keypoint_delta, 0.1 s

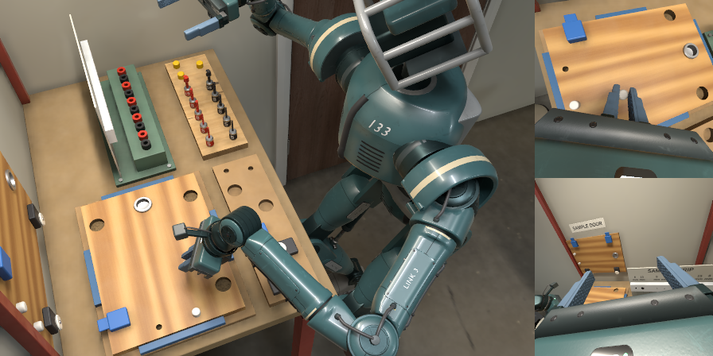R -192 694 943, -84 7 -55, -55 -5 83, 110. L -174 1006 539, -58 81 9, 15 0 99, 16. Base. Camera 1079, 0 80 60, 100 0 0

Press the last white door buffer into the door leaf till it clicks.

R500500500 L488500447498500484502500516
